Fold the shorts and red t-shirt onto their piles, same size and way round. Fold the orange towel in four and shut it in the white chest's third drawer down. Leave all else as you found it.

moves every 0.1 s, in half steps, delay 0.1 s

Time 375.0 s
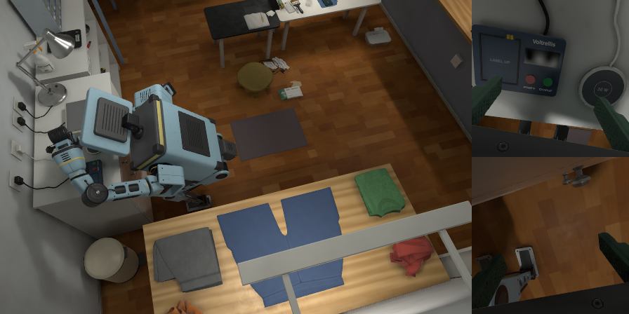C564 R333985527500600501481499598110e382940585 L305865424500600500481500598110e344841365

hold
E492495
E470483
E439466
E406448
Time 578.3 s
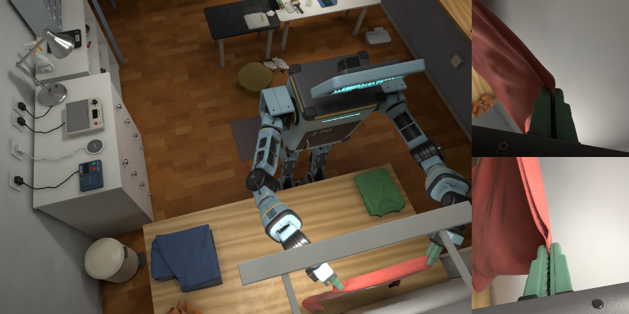C564 R586783269567554450516423438002e526788360 L661783288466554423516423438002e693792394

R487562542508500502500 L489564543508500502500e534558519
R489556545506500501500 L489558545506500501500
R488560546506500501500 L488560546506500500500
R488554548506500501500 L488554546506500500500
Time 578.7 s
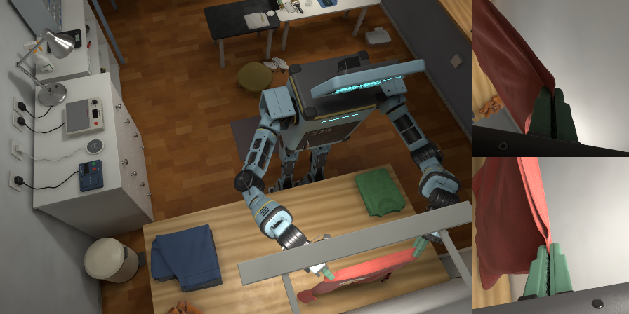C564 R583797278566558452517426434002e515799363 L659797297465558426517426435002e701805398

R485552550505500503500 L487550550506500501500
R485552552505502503500 L487552552506498501500
R486552554505502503500 L488552555506498500500
R486550556 L486550556
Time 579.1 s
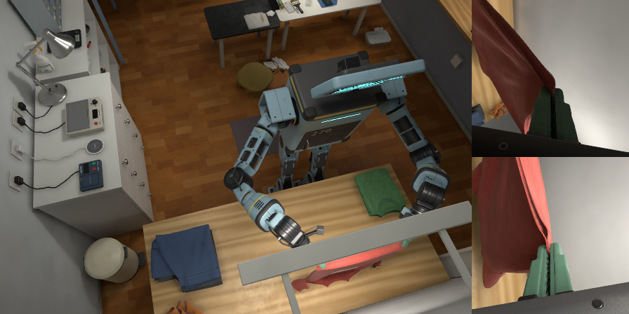C564 R580808289565561454518429432002e504807369 L656808308466561428518429432002e706816403

R485552558503500503500 L486550556504500499500e525536531
R483552560505500503500 L485552560506498500500e523532531
R483548560506500501500 L485550560506498500500
R485550560506502501500 L485550560506500500500
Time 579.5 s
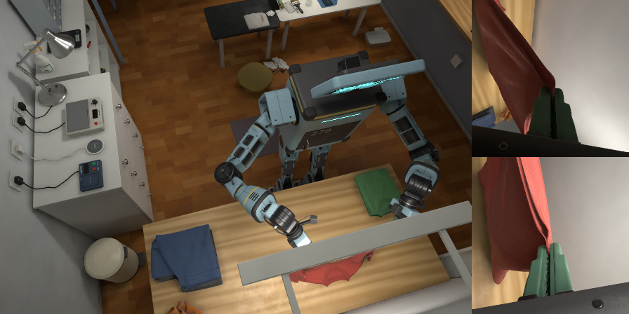C564 R577819301563563455519431430002e494811377 L653819321467563430518431430002e711824410

R485550560505502503500 L485550560506500500500
R485550560505500503500 L485550560506498500500
R485550560505500503500e461492539 L485550560506498500500
R485552558505502503500 L485552558506498500500
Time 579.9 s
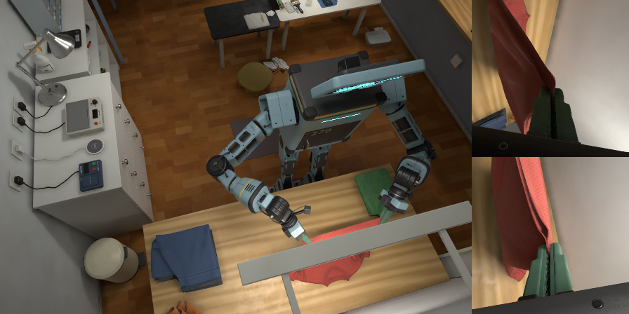C564 R574830314562566457519434427002e485813386 L649830334468566432519434427002e714832417

R485552558505502503500 L486552556
R486552556505500503500 L486552556506500500500e512528534
R484552554505500503500 L486552554506500500500e510524532
R485554552503502503500 L487554552504498499500e506526533
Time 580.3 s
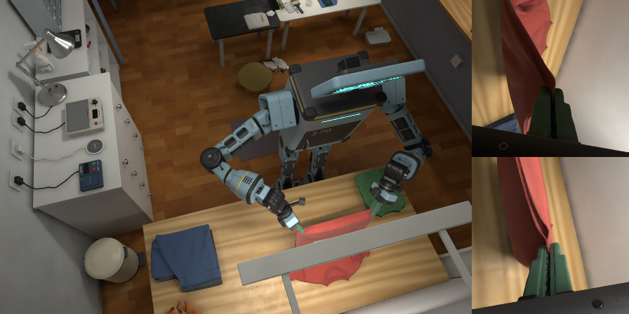C564 R570841327559569459520437425002e477811394 L646841346468569435519437425002e716839424

R487554550503502503500 L487556550504498499500
R487554550503502503500 L487554550505498497500
R488554548503502505500 L489554551505498497500
R488554548501502504500 L489554549505498497500
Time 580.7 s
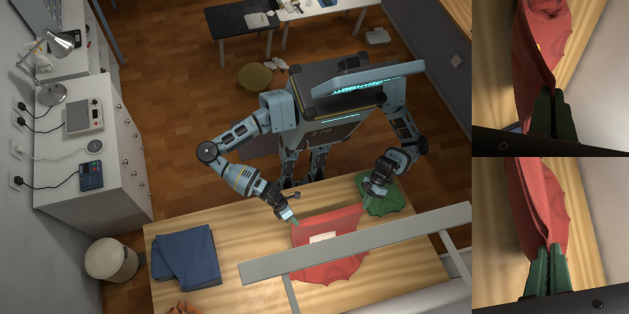C564 R567853338557571459520439423002e472809401 L643853357470571436519439423002e717845432

R488554548501504502500 L488554548505498497500
R486554546503504503500 L488552546
R486552546503502505500 L488554546502496499500
R489552545503502505500 L489552545503496497500e481538549
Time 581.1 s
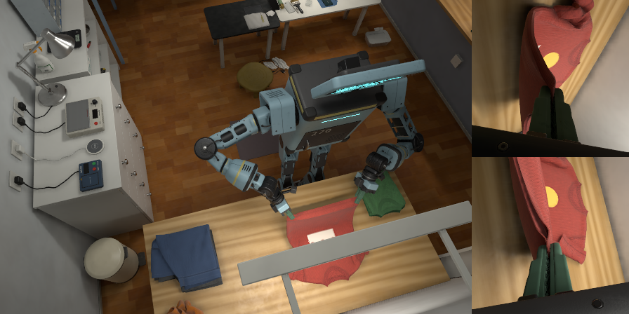C564 R565864348555573459520441422002e469808406 L641864368472573438519441422002e716851440

R489552543 L489552545505498497500e481536549
R490552541503502503500 L489550543e483530549
R490550541503502505500 L490552541502498499500e477534556
R490548539501502504500 L491550537503498497500e478530552
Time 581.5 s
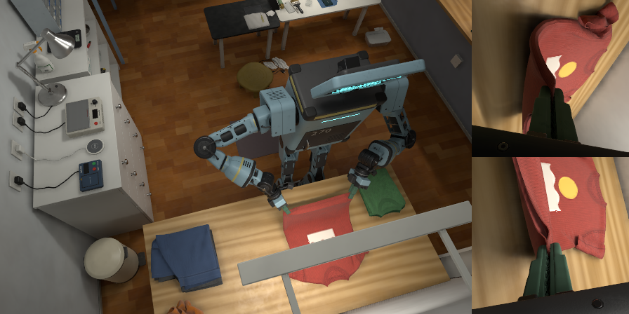C564 R562875357552575459521443421002e468808410 L638875377474575439520442421002e713859451

R489548536501502502500 L491548537503498497500e487520542
R491548535501502502500 L491548535502498499500
R492548533501502504500 L493546533502498499500e486516546
R492544531501504504500 L494544531503498497500e476520554
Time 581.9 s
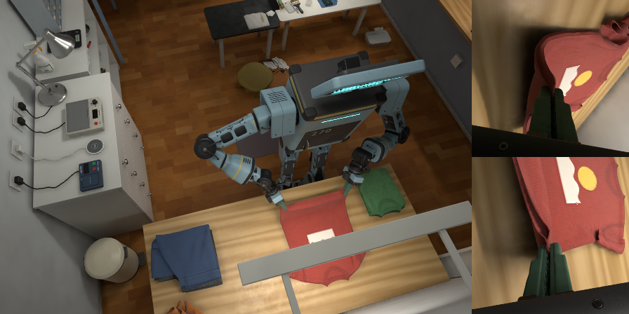C564 R560886365550576459521444420002e467811412 L636886385477576440520443420002e710863461

R491544529499504504500 L492544531501496496500e477516548
R491544527497502503500 L493544529499496496500
R494542525497502503500 L494542525499498496500
R494538523497504503500 L494538523499498496500e501502519
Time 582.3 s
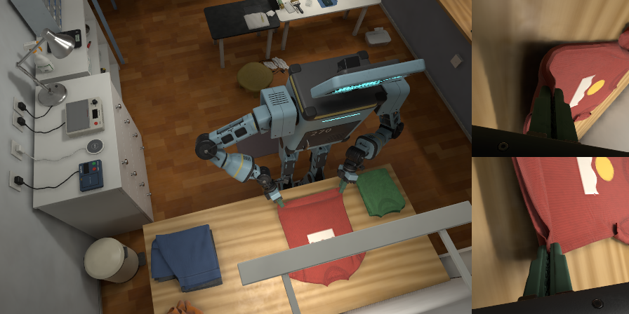C564 R559895371547577457521443421002e468815414 L635895391480577439520443421002e705867471

R495538521 L494538523e502500515
R495536519498502501500 L497536520499498498500e499502518
R493534519498502501500 L497534520499498498500e495502521
R494532517499502504500 L495534519499498496500e493502519
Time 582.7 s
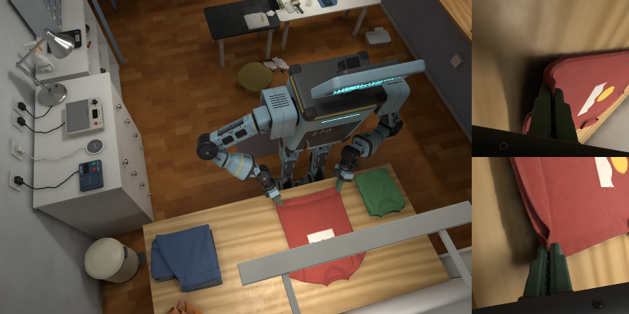C564 R558903376546577455520442421002e469820416 L634903395483577438520442421002e705867475

R496526515499502504500 L496526515e499500506
R498518510 L498518510e502498499
hold
hold
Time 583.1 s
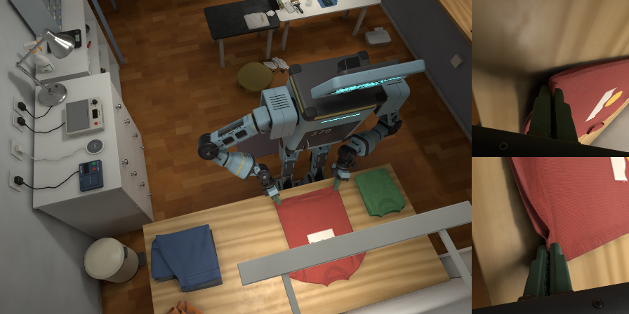C564 R557908379544577454521441422002e469824418 L633908398484577438520441422002e704867477

hold
hold
R500500500
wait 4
Le506498491
Le514494479
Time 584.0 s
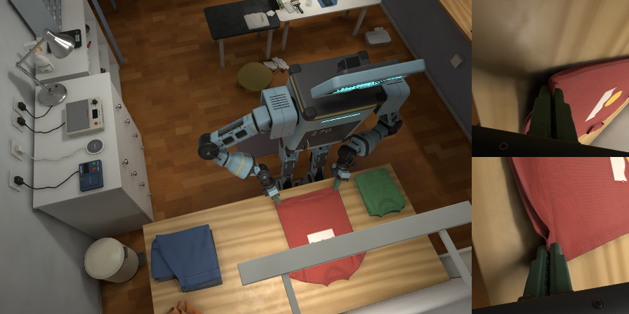C564 R557908379544577454521442422002e470824418 L633908398484577438520441422002e705867477

Le518490472
R500500500498500500500 L502500500498498500500e517490473
R500502502490500498500 L500502502492498498500e510494486
R499504504485500494500 L495504503486500497500e502500500
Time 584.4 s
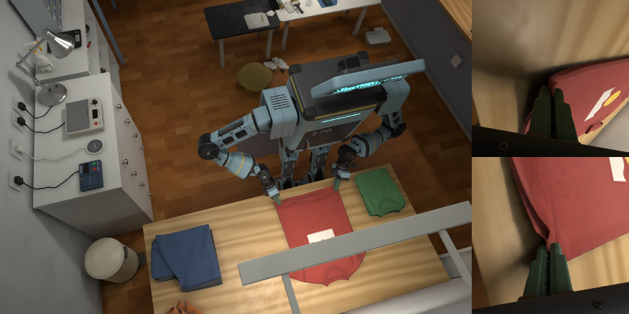C564 R557908379544576453520440422002e469824419 L633908398485576437520440423002e708865472

R499504504481502493500 L493502504483500496500e499502506
R500504502483502496500 L495502505485500496500
L498500501490500498500
hold
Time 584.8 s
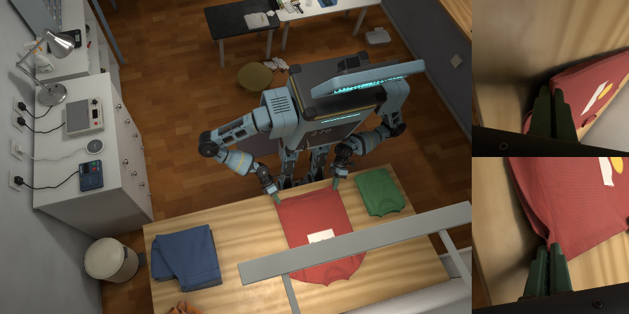C564 R557909380547568444518431430002e469827423 L632909399487569429518431430002e708865473

hold
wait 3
R498496500500500500515 L500496500500500500516
R498492500 L498492500
hold
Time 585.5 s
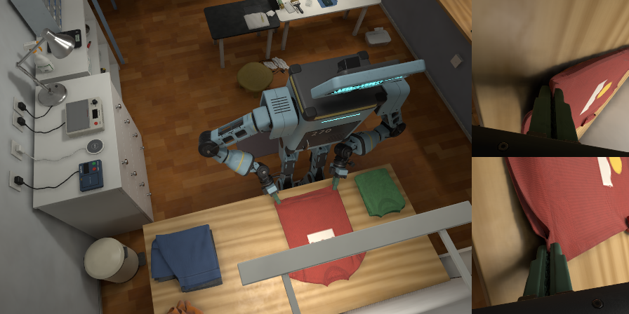C564 R557908379547568444518431430005e469827423 L632908399487569428518431430007e708866473

hold
hold
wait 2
B496500500
B483500500
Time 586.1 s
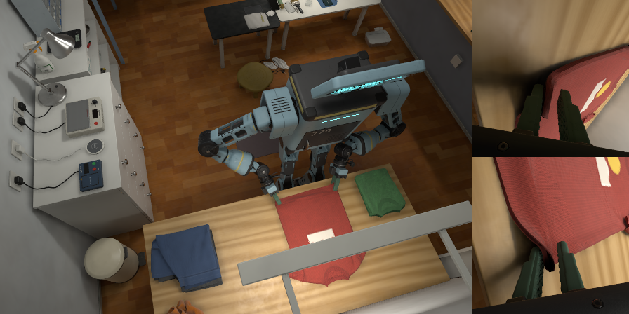C564 R557908379547568444518431430017e469826423 L632908399487569428518431430018e707866473

R500498502 B468500500
B458500500
B458500500
B468500500
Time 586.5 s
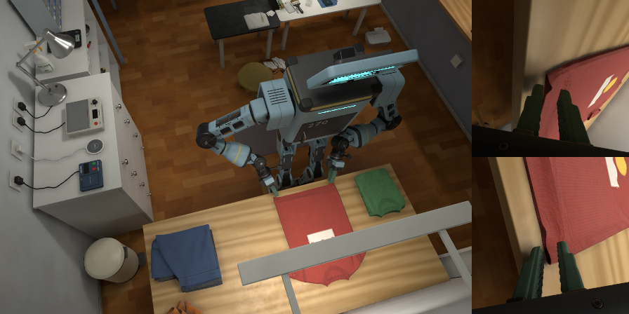C564 R553908393547568444518431430017e466826434 L628908413487569428518431430018e705866484

B484500500
hold
hold
hold
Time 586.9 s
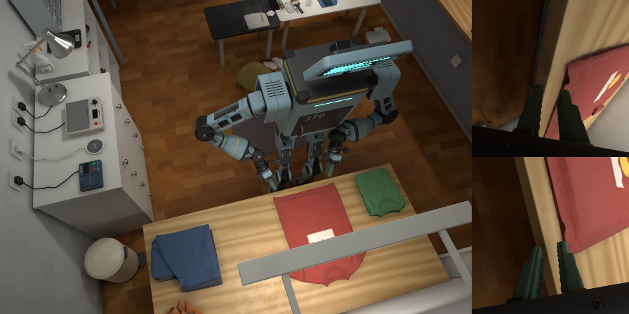C564 R552907399547568444518431430017e464826443 L627908419487568428518430430018e702866493

R499500504
hold
hold
hold
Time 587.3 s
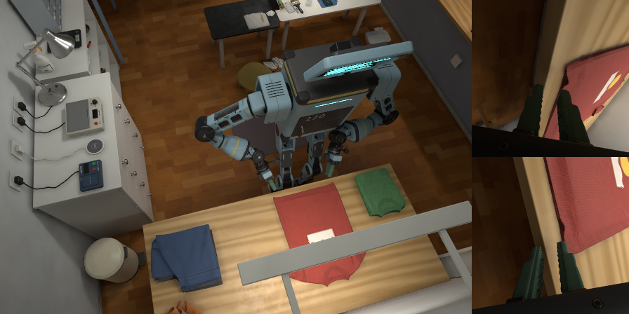C564 R552908399547568444518431430017e464826442 L627908418487569428518431430018e702866493

hold
hold
R495490497504504499503 L509490498505504497500e503498503
R488480489509510496504 L519480497510508492503e507496506
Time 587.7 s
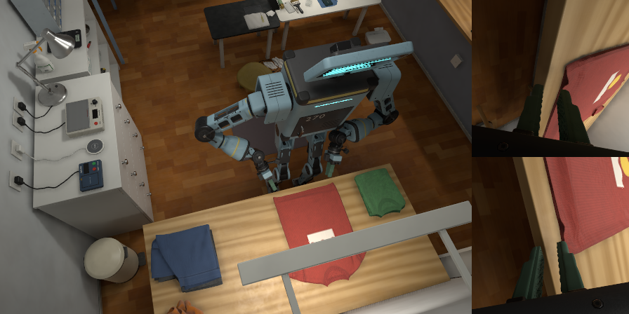C564 R551907399547569444517431430018e464826442 L627907418487569429518431430018e702866493

R485474486512514495500 L526474494513508491500e510494502
R485472486514514495503 L528472495513510489506e511494497
R484470483516516496500 L531470493516512488500
R482468481516518494503 L533468494516512486503
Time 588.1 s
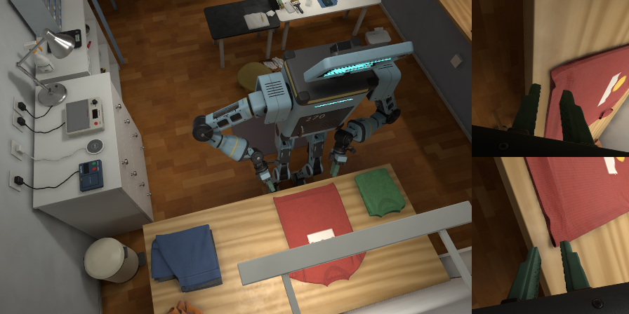C564 R548902396543572446508437422024e462820440 L632902417487576437507437423024e704864493

R481466479518518494500 L533466492518512486500
R481470479518518494503 L533470492518514486503
R481472477518520494500 L531474492519516484500
R481478477518522494500 L529478491518518486500
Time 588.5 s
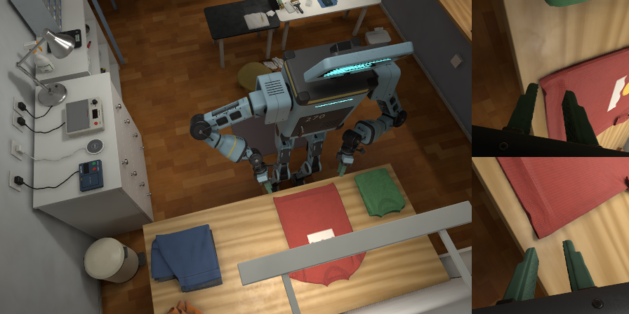C564 R544895391539577450494448415030e461811437 L640895416490585448493447415030e709861485

R480480474518524494500 L527478491514522487500
R478480474517526496500 L528480489512526487500
R480482472517528498500 L526482488509528488500e529464466
R479482470516528500503 L526482488509530490503
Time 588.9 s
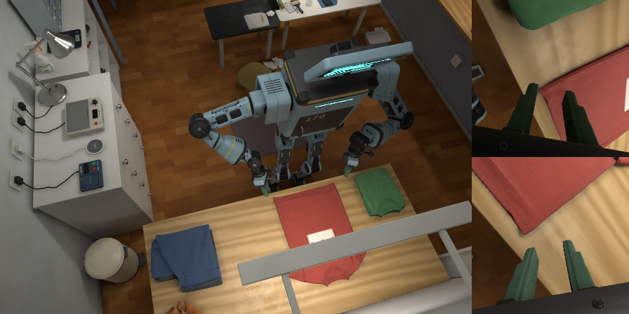C564 R540890386532582453475460412030e460806435 L645890414491591459473458414030e714856477

R479482470515528500500 L526482488509532488500
R479484470515528498500 L526484488509532488504
R481484468517530498500 L526484488509532488500
R481484468517528498500 L526484488509530488500
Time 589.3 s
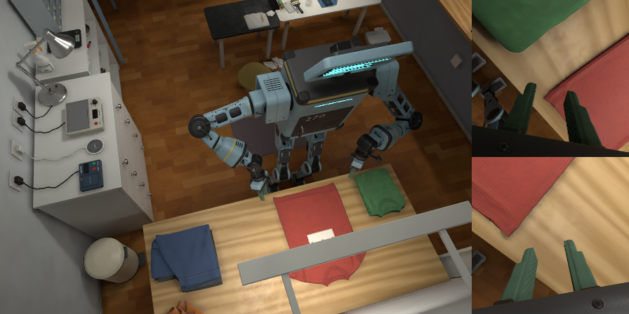C564 R535887379524587457456470415033e460804434 L651887411490594467450466420034e720848471

R483486469515528498500 L524486488509530488500
R483488469515528498503 L524488488509530488500
R483488471517528498500 L521488489509530490503
R483488471517528498500 L519488489509530490500
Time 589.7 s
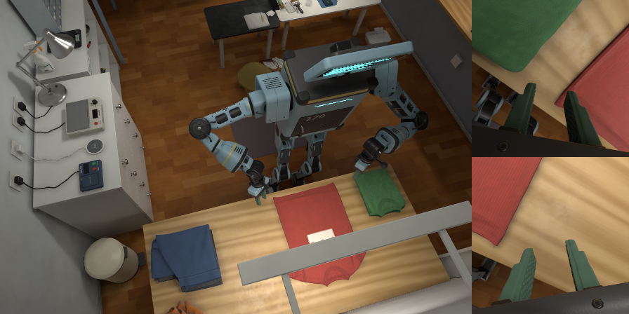C564 R531883372517592464438481424036e461807432 L656884409492597475430477432038e723843466

R487490470515526498500 L517490490509528490500
R487492470513526499500 L515492489507528489500
R489494472513524499500 L515494489507526489500
R489494472513524499503 L515494489507526489500
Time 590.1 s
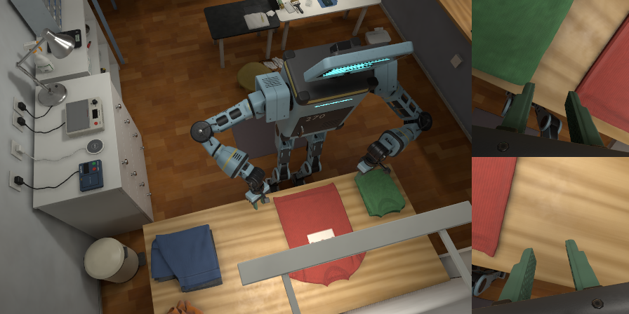C564 R528881366511595471424490436036e463811429 L660881406495598482416486448037e724839462

R491496473513522499500 L511496490507524489500
R492496475513520499500 L509498490506522491503
R493498478511520499500 L508498492506520491500
R493498480509518498500 L506496491506518493500
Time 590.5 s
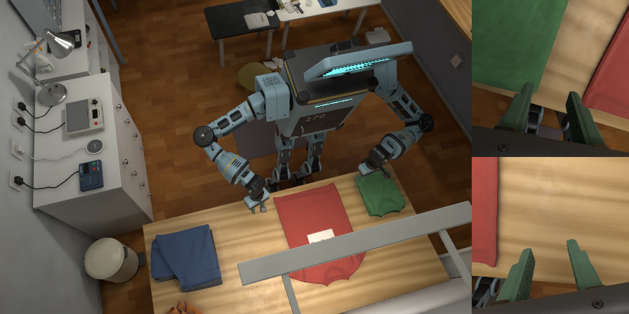C564 R526880360508597479415496448039e466816425 L662881404499599488407495463040e724836458

R494500482509516498500 L504498493506518493500
R494500482508514500500 L504500493503514495500
L503500497503508497500
hold
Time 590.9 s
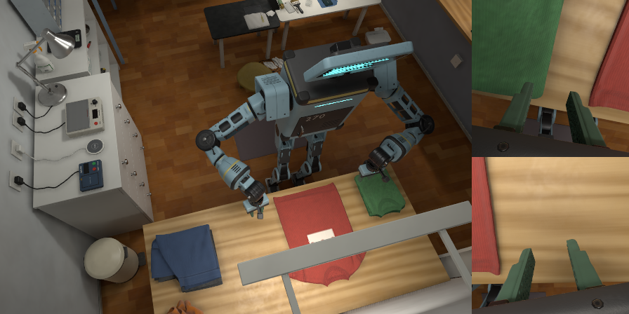C564 R525880356507598484409500458039e469820422 L663880403502600491403500474040e723835454

R500500500500500500500 L500500500
R500500500
E500501
E500514
E500533
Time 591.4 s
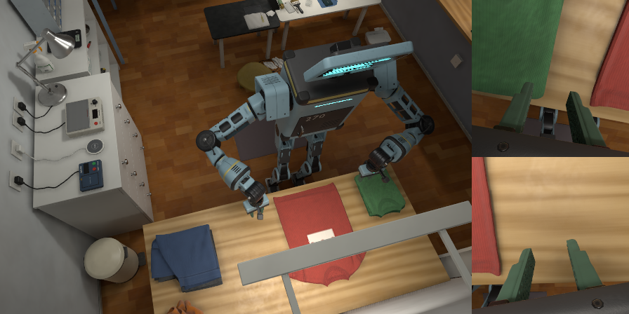C564 R525880356507598484409500458039e470820422 L663880403503600492403500475040e722835454

E500545
E500538
hold
hold
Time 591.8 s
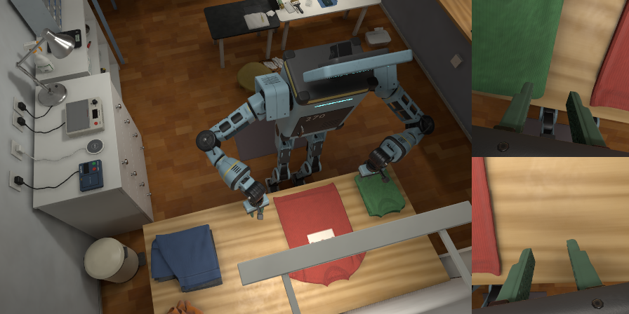C564 R525880356507598484409500458039e470820422 L663880403502600492403500475040e722835454

hold
hold
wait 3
B500499501
B500496504
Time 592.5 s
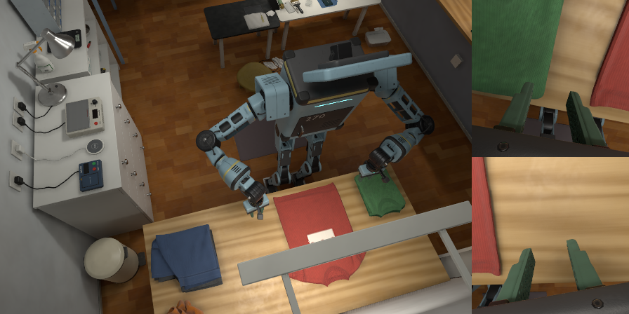C564 R525880356507598484409500458039e470820422 L663880403502600492403500475040e722835454

B499492507
B498488511
B498485514
B498482517
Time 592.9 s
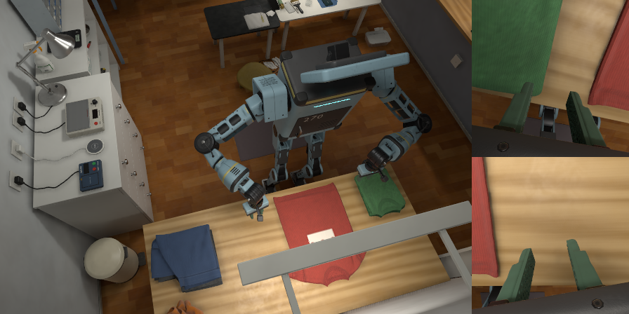C564 R525880354507598484410500456039e468820419 L661880404503600492404500472040e720835456

B497479519
B497476522
B497473525
B497471528
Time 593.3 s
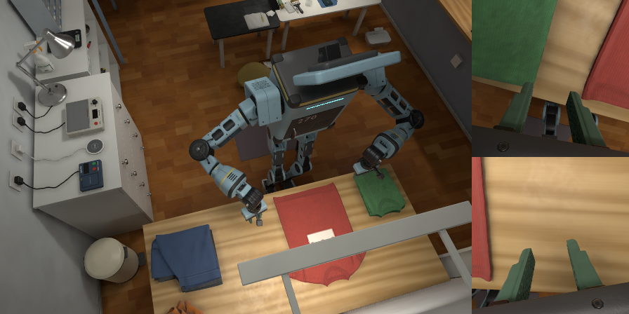C564 R523880349508598485413500451039e463820410 L656880406503600492406500466040e712835462

B496469530
B496466532
B496464533
B496463534
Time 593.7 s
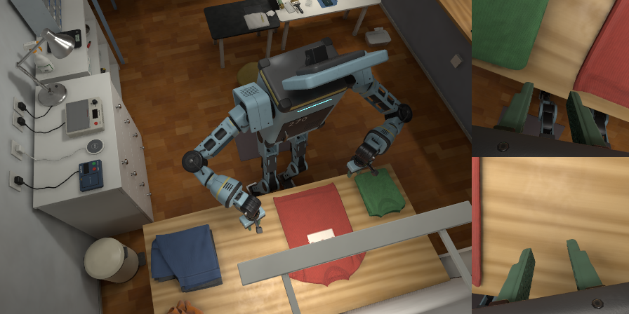C564 R521880340510598486418500443039e456820396 L649880410504600492409500458040e700835470

B496462535
B496461536
B496461537
B495461537
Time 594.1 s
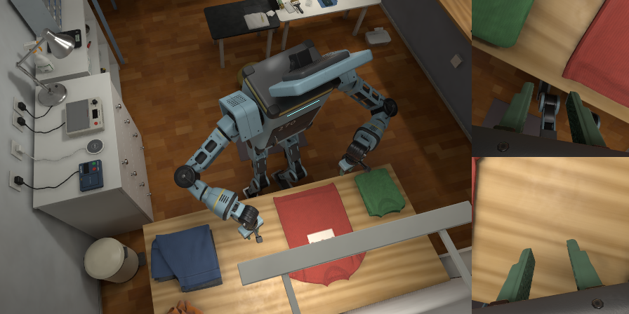C564 R520880330511598487424500434039e449820379 L639880413505600493414500449040e684835478

B495461537
B496461537
B496462535
B496462535
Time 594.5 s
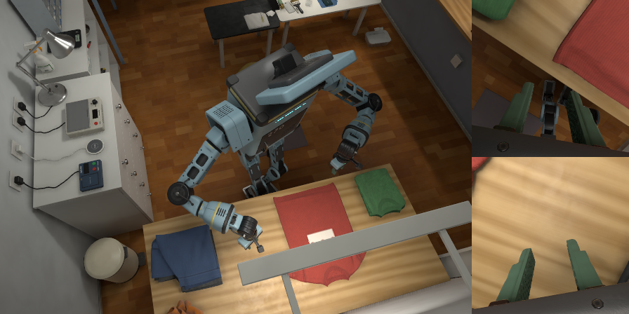C564 R520880319513598488432500427039e444820360 L629880415506600493420500439040e667835484

B496464534
B496466532
B496468529
B497471527
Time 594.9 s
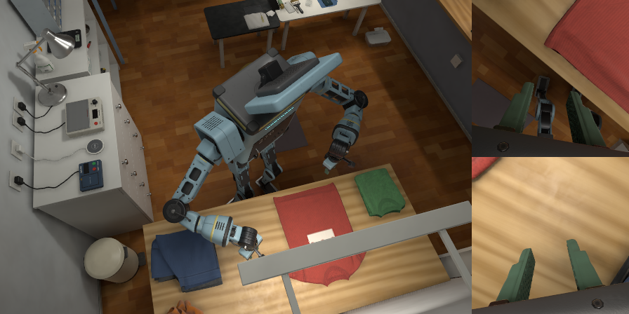C564 R521880309514598489440500420039e441820342 L620880415506600494427500432040e650835489

B497473525
B497475523
B497478521
B498482518
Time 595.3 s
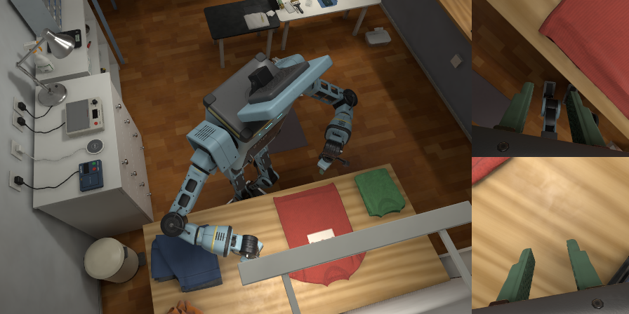C564 R522880302514598491446500416039e440820329 L613880415507600494432500427040e637835490

B498485514
B498488511
B499491508
B499495505
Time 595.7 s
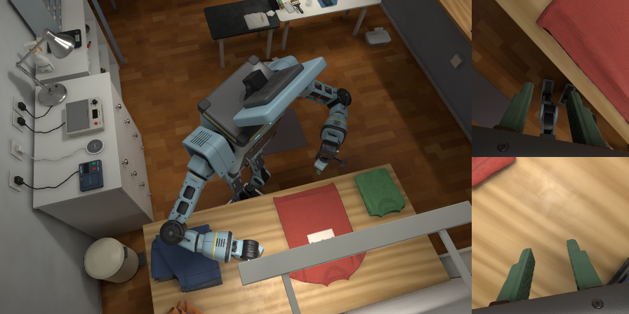C564 R523880298515598491449500414039e440820321 L610880415507600495435500424040e629835491

hold
hold
hold
hold
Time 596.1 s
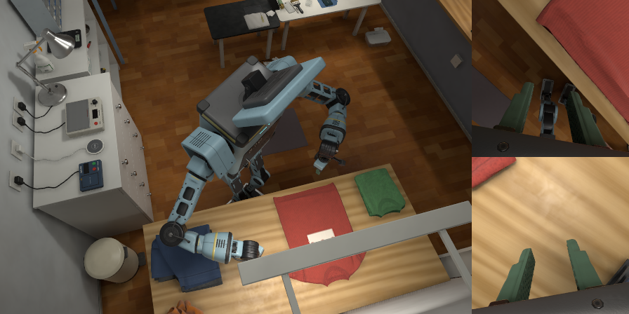C564 R523880298515598491450500413039e440820319 L609880415507600495436500424040e628835491

hold
E496499
E481498
E461496
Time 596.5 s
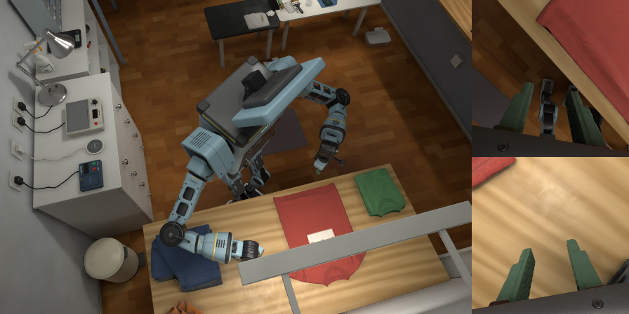C564 R523880298515598491450500414039e440820319 L609880415507600495436500424040e628835491

E451495
E461496
hold
hold
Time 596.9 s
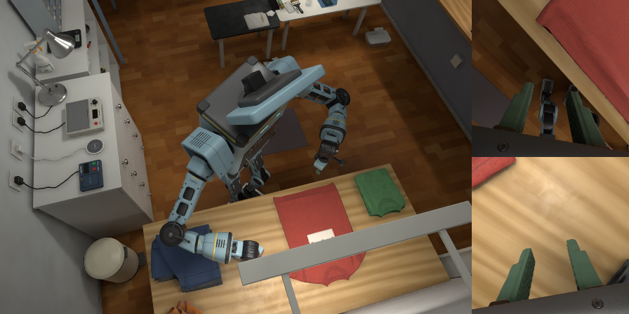C564 R523880298515598491450500414039e440820319 L609880415507600495436500424040e628835491

hold
hold
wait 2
R518504499498506499500 L491504493500504500500
R537508498497512498500 L480508484502510501500
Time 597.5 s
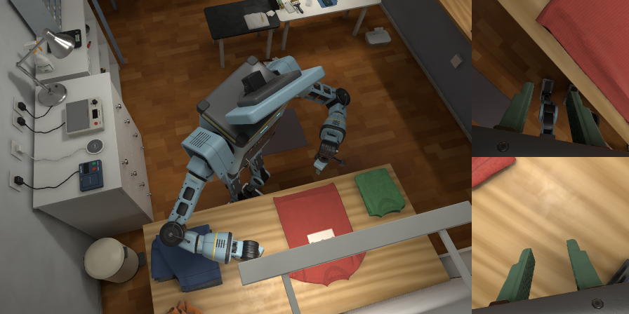C564 R523880298515598491450500414039e440820319 L609880415507600495436500424040e628835491

R550512498497516498500 L473514479502512501500
R558514495495518496500 L470514476502514501500
R564516497494520495500 L464516474502516501500
R567516496494522495500 L464516472502516501500
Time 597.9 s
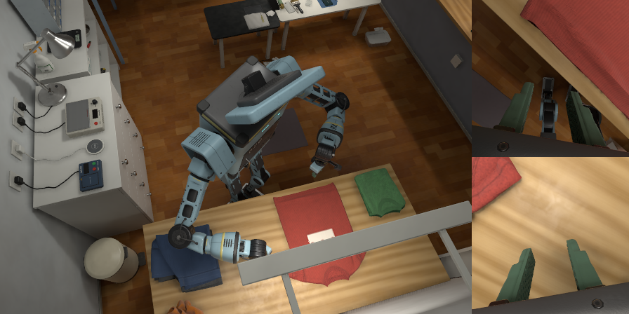C564 R533883298516598487441499419039e449828319 L604883411505600495429500429040e627837486

R572516496494524495500 L461518469502518501500
R578518495494524495500 L459518468502520501500
R581520495492524494500 L458520467502520501500
R582518496492526494500 L456520465503520502500
